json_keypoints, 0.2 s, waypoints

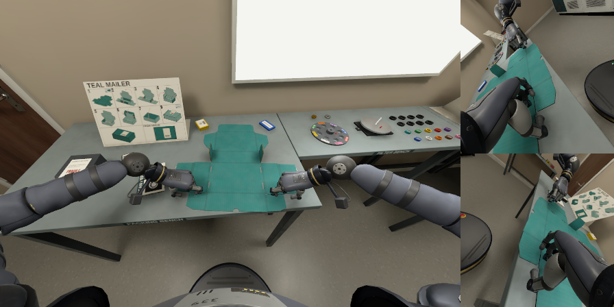R 399 -204 862, 1 9 -100, 11 99 9, 29, tips 16 16 107, 16 78 108, 6 43 74, -10 40 66, -21 39 60. L 407 158 862, 1 -9 -100, -7 99 -9, 29, tips 16 -16 107, 16 -78 108, 6 -43 74, -10 -40 66, -21 -39 60. Base. Head 0 48. Camera 130 0 1410, 67 0 -74, 0 -100 0
{"right": {"points": [398.0, -214.5, 981.5, 396.1, -228.1, 859.8, 401.7, -179.3, 864.2], "thumb": [16.0, 16.2, 107.1], "index": [15.9, 77.7, 107.7], "middle": [5.9, 43.3, 74.4], "ring": [-9.9, 40.0, 66.2], "little": [-21.1, 39.2, 59.6]}, "left": {"points": [406.3, 169.3, 981.6, 405.7, 183.0, 859.9, 408.9, 133.9, 864.4], "thumb": [16.2, -16.1, 107.1], "index": [15.9, -77.6, 107.7], "middle": [6.1, -43.4, 74.3], "ring": [-9.7, -40.2, 66.0], "little": [-21.4, -39.1, 59.6]}, "base": [0.0, 0.0, 0.000], "head": [-0.002, 0.836]}

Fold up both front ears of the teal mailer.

{"right": {"points": [397.0, -214.3, 971.4, 395.3, -228.3, 849.7, 400.8, -179.2, 854.1], "thumb": [16.0, 16.3, 107.1], "index": [15.5, 77.7, 107.6], "ring": [-10.0, 40.0, 65.7], "little": [-20.8, 38.9, 60.3]}, "left": {"points": [406.4, 169.2, 971.5, 405.8, 183.1, 849.8, 409.1, 133.7, 854.3], "thumb": [16.3, -16.2, 107.1], "index": [15.7, -77.4, 107.1], "middle": [6.1, -43.5, 74.7], "ring": [-9.7, -40.2, 66.1], "little": [-21.1, -39.3, 59.6]}}
